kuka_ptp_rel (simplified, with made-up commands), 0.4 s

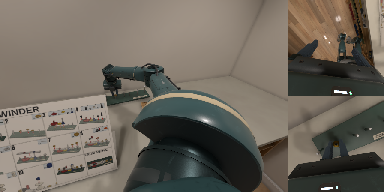R joints 81 63 -89 56 -104 71 56, 535 -603 56, 17 -25 -95, -86 -52 -1, 21. L joints -3 124 33 118 -46 96 -138, 306 294 338, 0 0 -100, 0 -100 0, 110. Torso joints 345. Base. Head -66 34. Camera 66 -81 492, 34 -75 -56, -91 -41 0

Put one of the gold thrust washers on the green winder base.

R: PTP_REL {A1 -1.11, A2 -0.39, A3 -0.11, A4 -0.52, A5 0.12, A6 -1.20, A7 0.17}
R: GRIP(10.2)
